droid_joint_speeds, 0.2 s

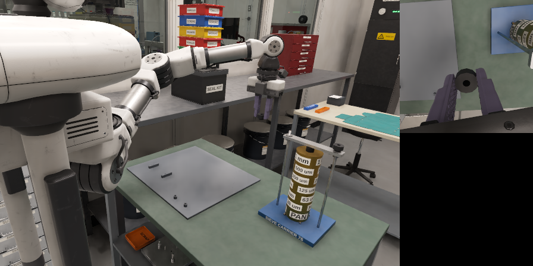R joints -32 117 86 73 65 102 -49, 800 -84 1171, 0 1 -100, 7 -100 -1, 26. Torso joints 665. Base. Camera 8 -515 1440, 69 62 -37, 68 -73 4

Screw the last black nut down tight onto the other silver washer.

[0.53, 0.18, 0.10, -0.37, -0.12, 0.12, -0.75, 0.85, 0.000, 0.000, 0.000, 0.00]
